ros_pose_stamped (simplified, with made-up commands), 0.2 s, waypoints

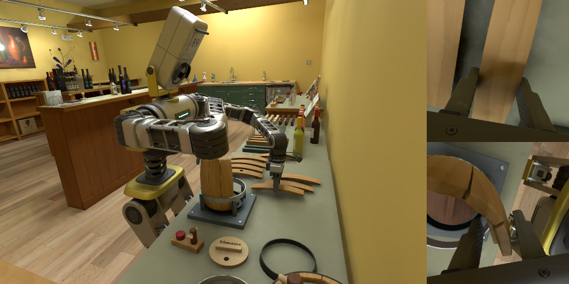R 206 -40 211, -19 -11 -98, -85 -48 22, 36. L 450 158 39, 0 0 -100, 0 -100 0, 44. Base. Camera 557 -791 554, -36 88 -31, 93 37 -5
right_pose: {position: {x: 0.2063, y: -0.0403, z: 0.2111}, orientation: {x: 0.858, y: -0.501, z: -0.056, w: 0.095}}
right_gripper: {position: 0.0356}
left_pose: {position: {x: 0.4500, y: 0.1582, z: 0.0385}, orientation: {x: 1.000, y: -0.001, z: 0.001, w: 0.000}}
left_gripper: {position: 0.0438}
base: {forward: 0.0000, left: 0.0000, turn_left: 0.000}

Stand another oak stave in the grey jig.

right_pose: {position: {x: 0.2062, y: -0.0403, z: 0.2116}, orientation: {x: 0.858, y: -0.501, z: -0.056, w: 0.095}}
left_pose: {position: {x: 0.4480, y: 0.1589, z: 0.0705}, orientation: {x: 1.000, y: 0.003, z: -0.002, w: 0.003}}
left_gripper: {position: 0.0338}
